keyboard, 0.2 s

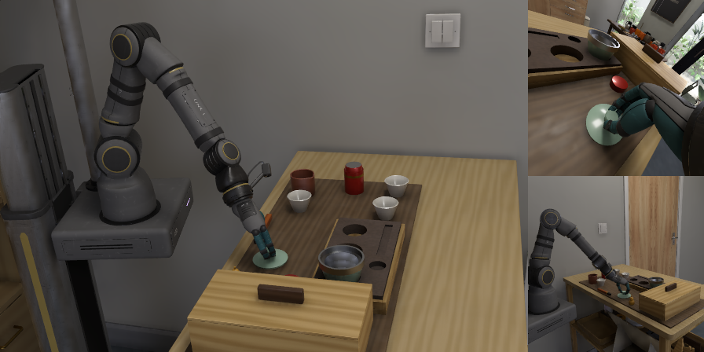R -52 731 1204, 29 95 5, 17 0 -99, 14, tips 12 26 104, 17 53 106, 4 52 105. Base. Camera 767, -4 42 91, 100 8 0

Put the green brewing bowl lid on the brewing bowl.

> d9 r24 s9 x14 index 1 -1 0
